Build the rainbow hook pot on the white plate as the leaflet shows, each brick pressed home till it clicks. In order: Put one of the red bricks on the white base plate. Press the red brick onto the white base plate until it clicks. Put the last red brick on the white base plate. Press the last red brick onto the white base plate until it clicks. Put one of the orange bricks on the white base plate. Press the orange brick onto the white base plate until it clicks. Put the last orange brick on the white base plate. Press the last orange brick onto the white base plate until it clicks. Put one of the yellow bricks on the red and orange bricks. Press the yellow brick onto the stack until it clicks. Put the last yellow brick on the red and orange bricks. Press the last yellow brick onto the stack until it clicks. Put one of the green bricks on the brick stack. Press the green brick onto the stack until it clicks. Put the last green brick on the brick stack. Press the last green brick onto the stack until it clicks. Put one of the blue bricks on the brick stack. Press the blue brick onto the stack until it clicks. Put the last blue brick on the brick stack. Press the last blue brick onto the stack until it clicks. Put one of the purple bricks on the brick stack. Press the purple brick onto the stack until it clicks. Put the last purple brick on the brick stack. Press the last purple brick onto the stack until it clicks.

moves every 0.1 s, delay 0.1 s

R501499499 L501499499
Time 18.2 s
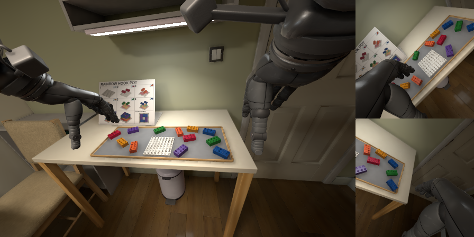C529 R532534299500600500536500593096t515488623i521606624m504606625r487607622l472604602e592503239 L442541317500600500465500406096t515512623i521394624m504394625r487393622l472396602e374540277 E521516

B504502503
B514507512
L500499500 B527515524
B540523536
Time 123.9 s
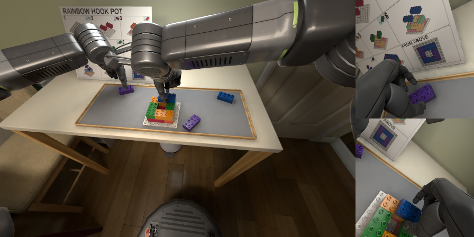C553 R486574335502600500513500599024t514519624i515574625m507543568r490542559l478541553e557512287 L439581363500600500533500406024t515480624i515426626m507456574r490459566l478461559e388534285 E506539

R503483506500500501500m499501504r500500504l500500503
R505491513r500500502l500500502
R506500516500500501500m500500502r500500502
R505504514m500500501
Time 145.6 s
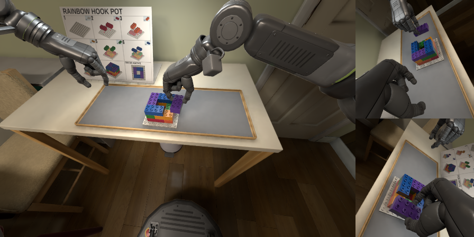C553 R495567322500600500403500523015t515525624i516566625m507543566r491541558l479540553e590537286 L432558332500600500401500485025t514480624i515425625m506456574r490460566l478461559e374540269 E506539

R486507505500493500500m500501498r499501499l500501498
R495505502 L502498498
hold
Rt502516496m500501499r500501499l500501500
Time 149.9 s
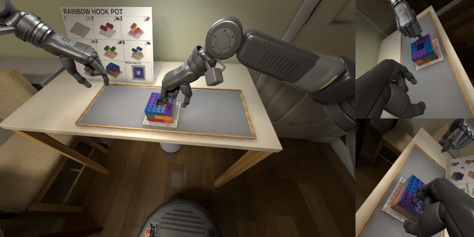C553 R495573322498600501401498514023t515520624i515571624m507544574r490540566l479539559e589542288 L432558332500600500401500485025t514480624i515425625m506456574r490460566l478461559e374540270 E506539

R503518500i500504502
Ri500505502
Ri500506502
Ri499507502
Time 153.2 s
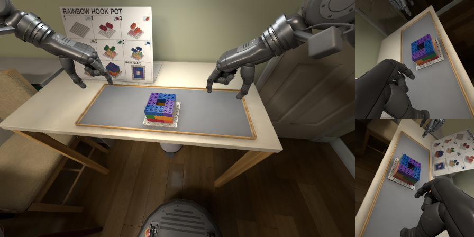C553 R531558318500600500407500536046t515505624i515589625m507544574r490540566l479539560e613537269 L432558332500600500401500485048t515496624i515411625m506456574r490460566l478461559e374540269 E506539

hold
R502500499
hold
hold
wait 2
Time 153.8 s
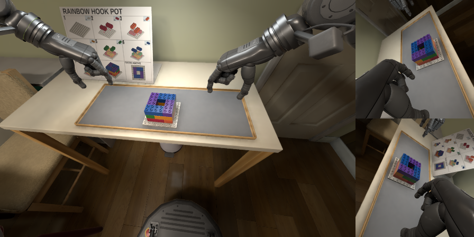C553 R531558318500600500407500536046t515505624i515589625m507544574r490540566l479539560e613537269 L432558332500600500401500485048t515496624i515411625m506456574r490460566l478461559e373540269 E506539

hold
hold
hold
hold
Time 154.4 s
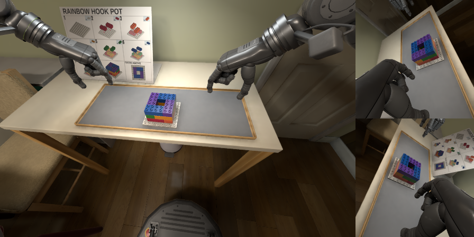C553 R531558318500600500407500536046t515505624i515589625m507544574r490540566l479539560e613537269 L432558332500600500401500485048t515496624i515411625m506456574r490460566l478461559e373540269 E506539

done
